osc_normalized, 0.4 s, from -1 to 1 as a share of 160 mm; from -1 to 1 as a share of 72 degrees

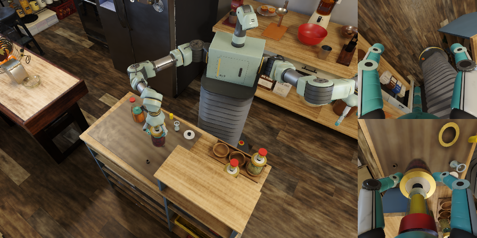R 513 -284 195, 0 0 -100, -64 77 0, 67, tips 0 -41 146, 37 22 146, -35 21 147. L 163 585 281, 0 0 -100, 96 -27 0, 142, tips 0 82 147, 71 -41 147, -71 -41 147. Base. Camera 1157 81 1221, -58 -22 -79, -33 94 -1

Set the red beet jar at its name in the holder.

[-0.216, 0.509, 0.010, 0.003, -0.003, 0.126, 0.27, 0.000, 0.000, 0.000, 0.000, 0.000, 0.000, 0.000, 0.000, 0.000, 0.000, 0.002, -0.001, 0.000, 0.000, 0.000, -1.00, 0.000, 0.000, 0.000, 0.000, 0.000, 0.000, 0.000, 0.000, 0.000, 0.000, 0.000, 0.000]
